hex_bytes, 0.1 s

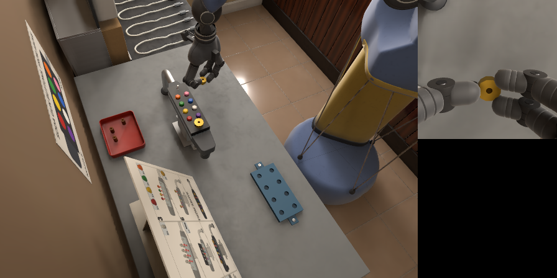R 18 700 631, 0 100 0, 67 0 74, 12, tips 0 -19 158, 15 16 160, -15 16 160. Base. Camera 769, 5 86 50, 100 -6 0

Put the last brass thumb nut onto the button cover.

7EA7987537FA80258BFFF800800800800800800800800800800800800
